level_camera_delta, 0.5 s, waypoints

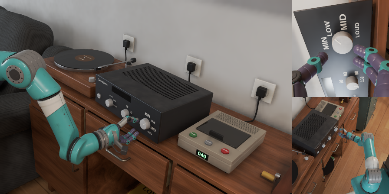R 7 538 863, 75 1 66, -6 100 6, 35, tips 0 -25 122, 10 25 123, -10 24 123. Camera 603, 4 44 90, 100 -8 0

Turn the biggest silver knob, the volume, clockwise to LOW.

R426461450500500500561t500466500i500533500m500533500
